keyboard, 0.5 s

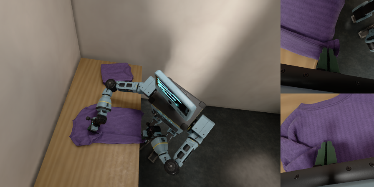R -237 1399 603, -53 85 -4, -6 1 100, 3. L 253 1409 548, -30 95 1, 95 30 6, 3. Base. Camera 1436, 13 80 59, 99 -16 0

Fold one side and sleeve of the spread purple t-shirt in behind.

R> f1 w1 z3 L> a1 f1 x3
